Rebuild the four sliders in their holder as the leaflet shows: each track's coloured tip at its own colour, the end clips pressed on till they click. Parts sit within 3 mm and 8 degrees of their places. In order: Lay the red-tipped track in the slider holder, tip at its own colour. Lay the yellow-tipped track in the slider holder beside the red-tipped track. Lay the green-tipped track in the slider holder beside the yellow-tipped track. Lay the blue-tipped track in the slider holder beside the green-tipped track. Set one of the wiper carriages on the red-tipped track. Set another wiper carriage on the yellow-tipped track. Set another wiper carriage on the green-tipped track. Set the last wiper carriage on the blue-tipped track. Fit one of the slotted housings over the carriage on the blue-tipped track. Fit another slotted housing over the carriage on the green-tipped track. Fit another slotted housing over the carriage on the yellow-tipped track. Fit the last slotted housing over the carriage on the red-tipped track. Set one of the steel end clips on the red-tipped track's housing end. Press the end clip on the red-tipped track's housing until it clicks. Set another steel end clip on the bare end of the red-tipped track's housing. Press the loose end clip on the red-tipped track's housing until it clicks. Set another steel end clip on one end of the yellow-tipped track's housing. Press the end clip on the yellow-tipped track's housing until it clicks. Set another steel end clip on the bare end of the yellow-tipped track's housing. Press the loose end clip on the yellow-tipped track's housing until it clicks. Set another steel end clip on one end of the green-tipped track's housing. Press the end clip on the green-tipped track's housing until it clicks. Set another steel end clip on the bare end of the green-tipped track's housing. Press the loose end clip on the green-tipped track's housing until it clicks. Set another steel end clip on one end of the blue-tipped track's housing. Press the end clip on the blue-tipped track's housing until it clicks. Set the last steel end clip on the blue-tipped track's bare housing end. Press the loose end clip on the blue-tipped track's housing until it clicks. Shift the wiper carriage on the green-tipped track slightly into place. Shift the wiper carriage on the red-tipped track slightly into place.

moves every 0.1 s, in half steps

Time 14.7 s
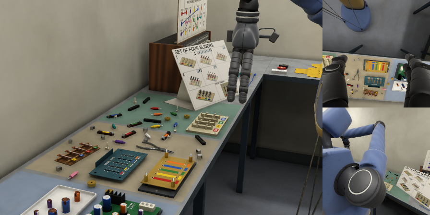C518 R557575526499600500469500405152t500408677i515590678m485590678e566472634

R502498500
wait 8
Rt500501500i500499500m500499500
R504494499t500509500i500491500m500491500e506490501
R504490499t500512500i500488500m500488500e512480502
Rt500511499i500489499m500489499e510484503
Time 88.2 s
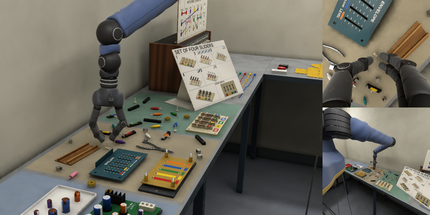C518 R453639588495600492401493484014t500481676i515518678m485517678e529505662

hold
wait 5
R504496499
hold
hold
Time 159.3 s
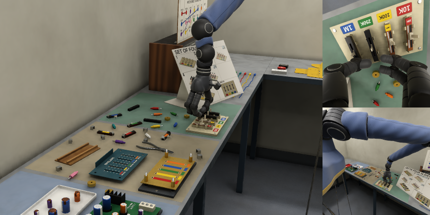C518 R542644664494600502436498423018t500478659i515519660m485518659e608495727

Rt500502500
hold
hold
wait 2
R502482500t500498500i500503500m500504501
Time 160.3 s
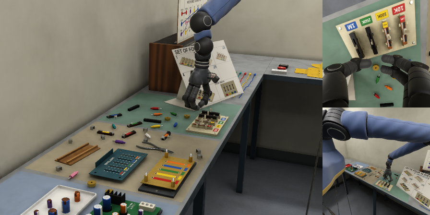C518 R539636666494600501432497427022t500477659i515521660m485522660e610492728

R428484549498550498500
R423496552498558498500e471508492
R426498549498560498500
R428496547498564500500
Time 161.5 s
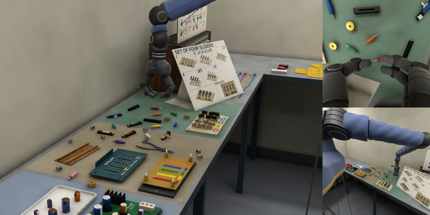C518 R496636694499600500411499545022t500477659i515521660m485522660e591501720

R432500546500560500500e449526471
R432506546502558500500e443530466
R434516546502552500500
R444526534502540500500
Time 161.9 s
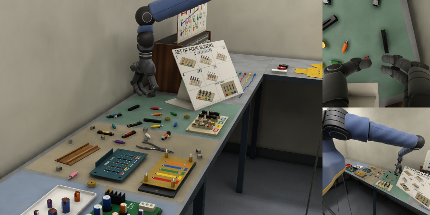C518 R481638704500600499437501578022t500477659i515521660m485522660e580506713

R461534524502528500500
R481532511502514502500
R495526505
R502512502
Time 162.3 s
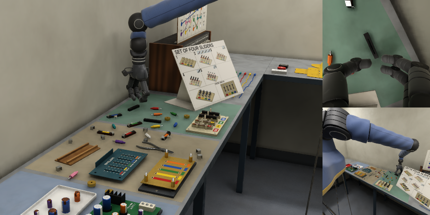C518 R475645708501600500448501586022t500477659i515521660m485522660e574511708

hold
hold
hold
hold
hold
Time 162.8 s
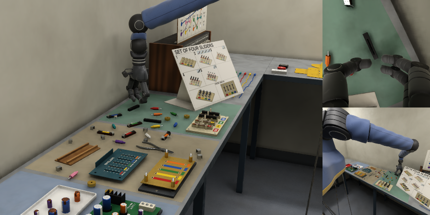C518 R475646708500600500448500585022t500477659i515521660m485522660e574511708

hold
R504498497
R504502497
R504504497
R504506497
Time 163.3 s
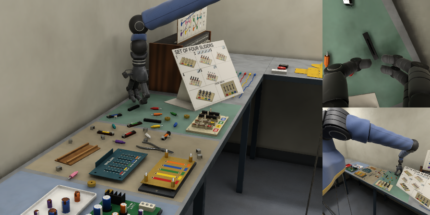C518 R475647708500600500448500585022t500477659i515521660m485522660e574512708

R504506497
R504506497500498500500
R504506497
R504506497
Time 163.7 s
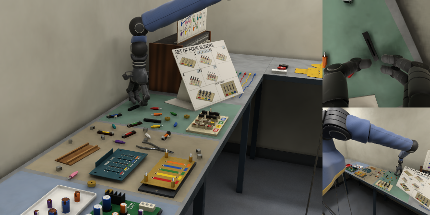C518 R476649708500600500447500585022t500477659i515521660m485522660e574513708

R502506498
R502506498
R502504498
R502502500
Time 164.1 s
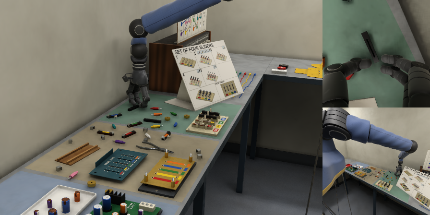C518 R475651708500600500447500585022t500477659i515521660m485522660e573514707

R502502500
R504502497
R504500497
R504496497
Rt500499500
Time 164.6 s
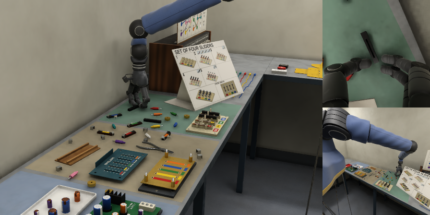C518 R476652708500600500447500585022t500477659i515522660m485522660e573514707

hold
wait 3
Rt500505500i500495500m500495500
hold
Rt500505500i500495500m500495500
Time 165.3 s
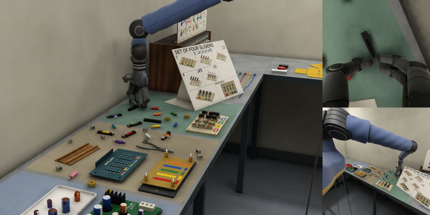C518 R476652708500600500447500585014t500481659i515518660m485518660e573514707

Rt500504500i500495500m500495500
Ri500495500m500495500
Rt500503500i500495500m500495500
Rt500504500i500495500m500495500
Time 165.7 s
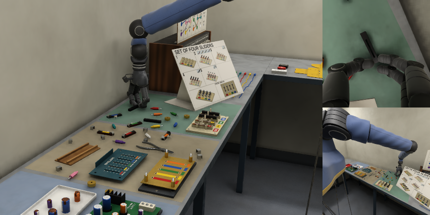C518 R476652708500600500447500585006t500484659i515513660m485512660e573514707

Rt500499500i500500499m500495500
Rt500500499i500499499m500500499
Rt500502498i500497498m500500499
Rt500504498i500496499m500499499
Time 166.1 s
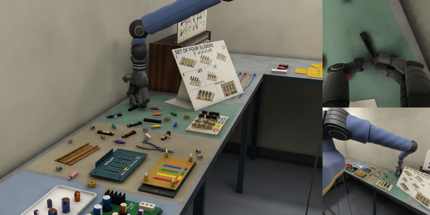C518 R476652708500600500447500585005t500484659i515513660m485510659e573514707

hold
hold
Rt500504498i500495498
Rm500499500
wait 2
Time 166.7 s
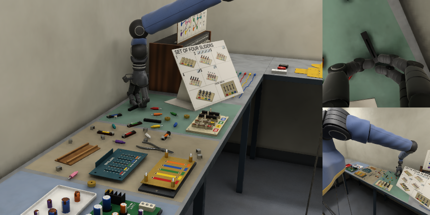C518 R476652708500600500447500585003t500485659i515513661m485508659e573514707

R502480498
R504460497500498500500
R513440490500486500500
R525432478500472500500
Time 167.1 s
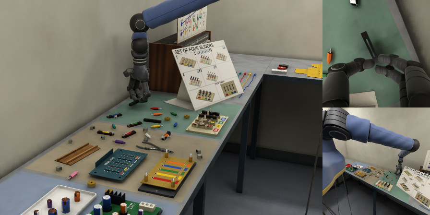C518 R477643707500600500441500581003t500485659i515513661m485508659e575511709

R549438463500456500500
R567452444500444498500
R578472436500438498500
R576488436498438498500
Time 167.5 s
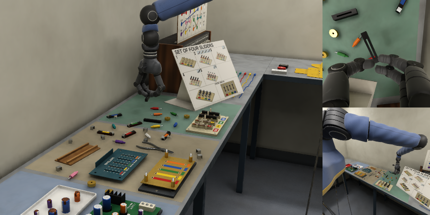C518 R490635696500600501414499551003t500485659i515513661m485508659e586503717

R574496439497436496500
R570496439497436496500
R570498439497436496500
R571496443498438498500e524484513
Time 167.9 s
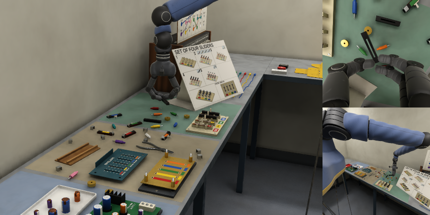C518 R505635684501600501400501507003t500485659i515513661m485508659e593500720

R570496441496438499500e518484510
R570496441496438499500
R574496439498436498500
R578496436498438498500
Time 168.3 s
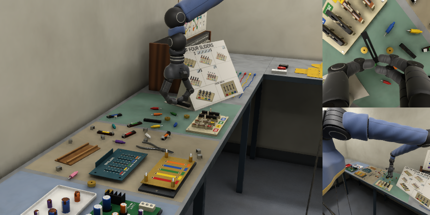C518 R520635671501600500408501462003t500485659i515513661m485508659e598497723

R578496436498442498500
R576498436496448499500
R567500444498458498500
R556504453498470498500
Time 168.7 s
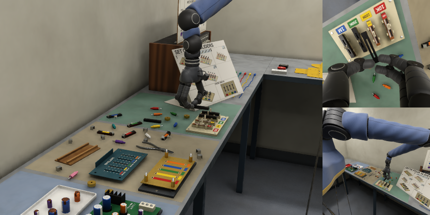C518 R534635659502600500426501432003t500485659i515513661m485508659e601496724

R540508466
R525510480500496498500
R513506490
hold
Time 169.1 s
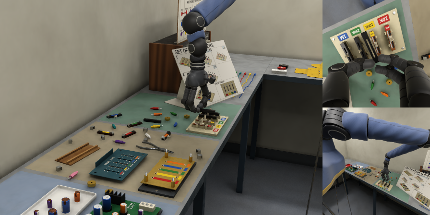C518 R538637655503600500429502429003t500485659i515513661m485508659e600497724

hold
hold
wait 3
R501498490501502504500
R499500482503504506500
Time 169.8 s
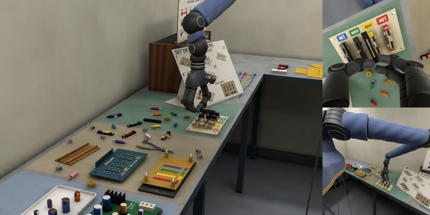C518 R538637654502600500428501430003t500485659i515513661m485508659e600498724

R500508484503504508500
R501514492503504508500t500503499i500494497
R504514497
R502510498
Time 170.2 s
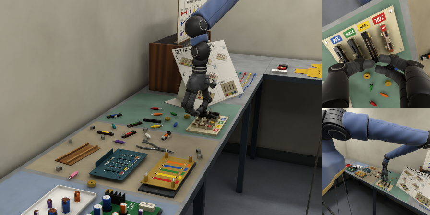C518 R538641653498600502427500432003t500485659i515513661m485508659e599499723

R502510500
R502510500
R502508498
R502508498
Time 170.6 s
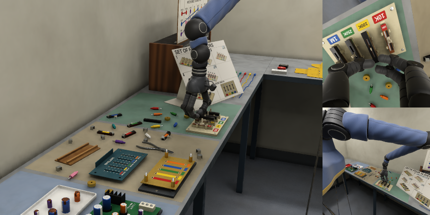C518 R538643653498600501427500432003t500485659i515513661m485508659e599500723

R502508498
R502508498
R502504498
hold
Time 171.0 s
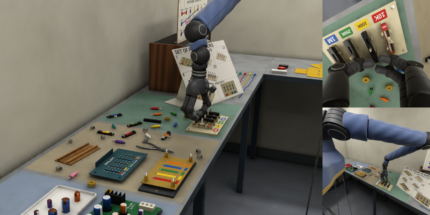C518 R538645653498600502427500432003t500485659i515513661m485508659e598501723

hold
hold
Rt500502499i500495498
Rt500501500i500498499
Rt500499500i500501500m500501500
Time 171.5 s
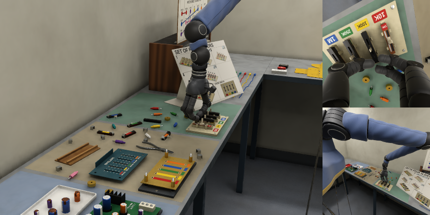C518 R538645653498600502427500432003t500485659i515513661m485508659e598501723

Rt500498500i500502500m500503500
Rt500496500i500504500m500504500
Rt500495500i500505500m500505500
Rt500494500i500504499m500508500
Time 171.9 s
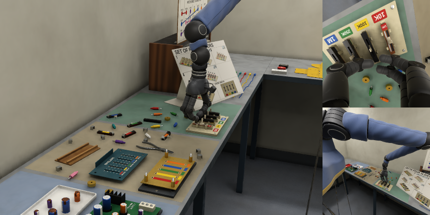C518 R538645653498600502427500432010t500482659i515517661m485511659e598501722

Rt500495500m500507501
Rt500496500
hold
hold
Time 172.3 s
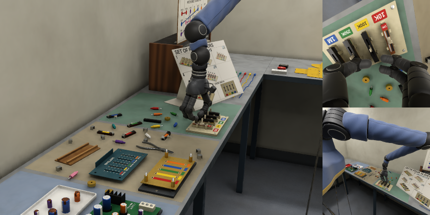C518 R538645653498600502427500432019t500478658i515519660m485518660e598501723

R502498498500496500500t500499501
R502496498500492500500i500499500
R502496498500488502500t500500501
R502496498500484502500
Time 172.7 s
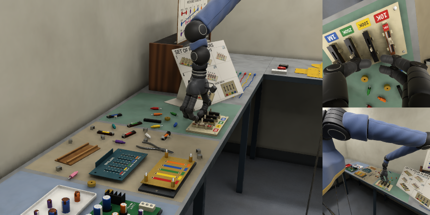C518 R538645653498600502431500427018t500477659i515518660m485518660e598501723

R502494498500484500500
R502494498500488500500t500501500
Rt500502500
Rt500502500
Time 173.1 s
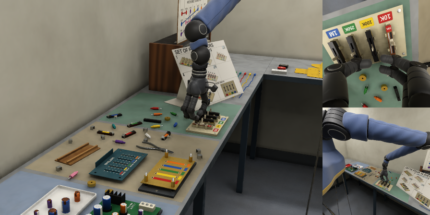C518 R538644653498600502437500423017t500479659i515518660m485518660e598501723

Rt500502500
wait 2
R502480500t500497500i500503500m500504500
R500464500500498500500
R492454499500486500500i500503500
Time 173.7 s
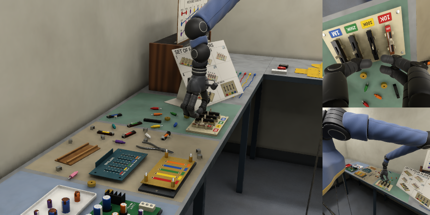C518 R537641653497600502437500422020t500478659i515520660m485521660e599499723

R482456501500472500500
R472470502502456500500
R464484505502444498500
R464492503502440498500e479498493
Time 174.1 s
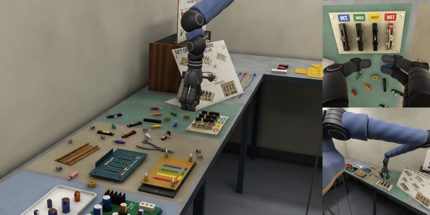C518 R532635653498600501463500407022t500477659i515522660m485522660e598499723

R468494505502438500500
R470496502502438500500
R474498502502438498500
R472496502500438500500
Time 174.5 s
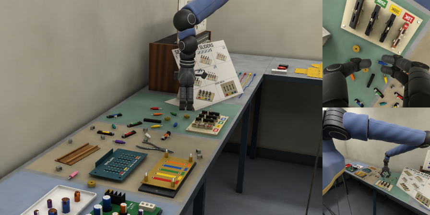C518 R525635655498600501507502400022t500477659i515522660m485522660e594499721

R472496502500438500500
R472498504500438500500
R474498502502438500500
R474498502502438500500
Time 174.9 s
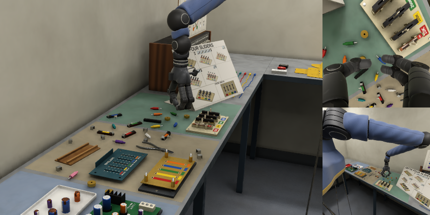C518 R519635656499600501550502414022t500477659i515522660m485522660e591500720

R476498501500438500500
R478498503500438500500
R478498503500438500500
R476498501502438500500e480500491
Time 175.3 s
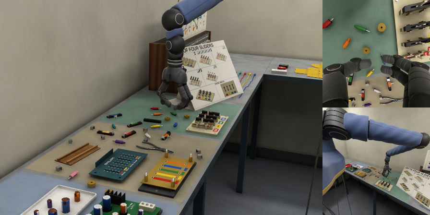C518 R513635656499600500583501445022t500477659i515522660m485522660e589501718

R476498501502438500500e480500491
R476496501500436500500e485502492
R478498503500438500500e487500494
R478498503500438500500
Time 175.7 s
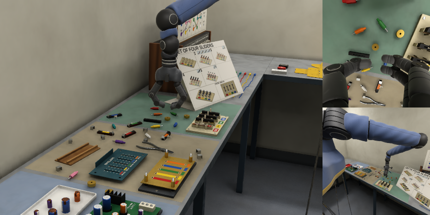C518 R508635657499600500599501488022t500477659i515522660m485522660e585501717

R476498501500438502500
R476498501500438500500
R476496501500438500500
R476498501502438500500
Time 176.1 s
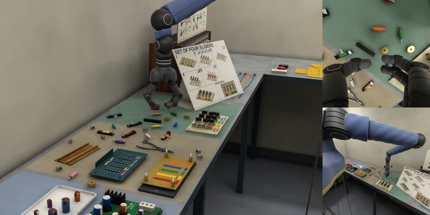C518 R503635658499600500596500527022t500477659i515522660m485522660e581501715

R476498501500438502500
R474498502500438500500
R474498504500438500500
R474500502500438500500e478498487
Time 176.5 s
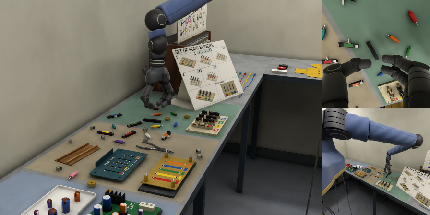C518 R496636659500600500570500571022t500477659i515522660m485522660e578502712

R474502504500438500500
R470502502500438502500
R472506502500438502500
R472508504500438500500
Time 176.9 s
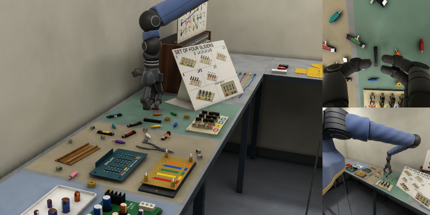C518 R490637660500600500532500595022t500477659i515522660m485522660e573502710

R472512502500438500500
R472522502500440500500
R474528504500448502500
R484528500500468502500e479510483
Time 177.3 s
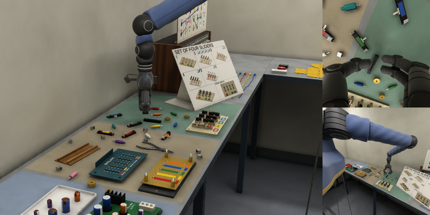C518 R483642661500600500489500599022t500477659i515522660m485522660e568504706

R494524501e486508488
R500512500
R504502497
hold
